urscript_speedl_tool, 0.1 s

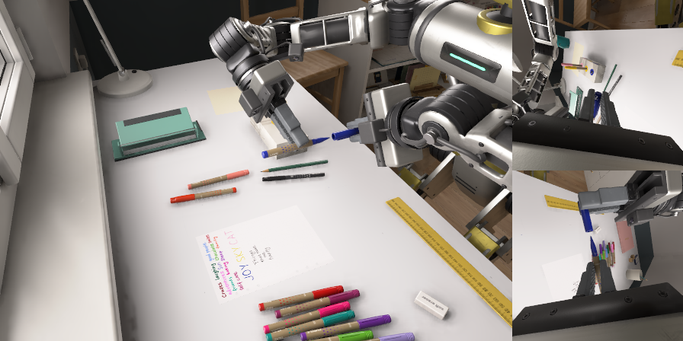R 59 356 497, 52 57 -64, 22 -81 -54, 11. L 161 358 524, -30 59 75, 21 81 -55, 12. Base. Camera 536, -2 64 77, 100 3 0

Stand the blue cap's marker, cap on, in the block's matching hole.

speedl(in_tool([0.028, 0.001, 0.007, 0.00, 0.00, 0.00]), a=5) # right
rq_move(255) # right
speedl(in_tool([-0.028, 0.000, 0.001, 0.00, 0.00, 0.00]), a=5) # left
rq_move(255) # left
set_base([0.000, 0.000, 0.00])
